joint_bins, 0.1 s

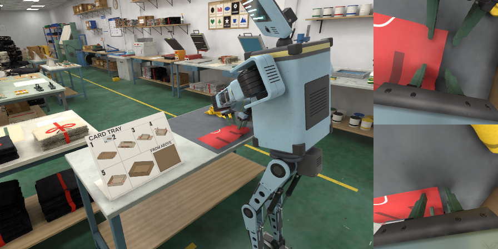R joints 71 20 -83 61 -92 94 41, 435 -156 818, -47 4 -88, -3 -100 -3, 46. L joints 70 -14 -101 74 45 -83 94, 353 -153 817, 30 2 -96, -3 -100 -3, 46. Torso joints 506. Base. Camera -525 1045 1474, 72 -58 -40, -64 -76 -5

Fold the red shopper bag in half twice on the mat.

128 129 128 131 128 127 130 83 128 129 128 130 128 128 128 83 128 128 128 128
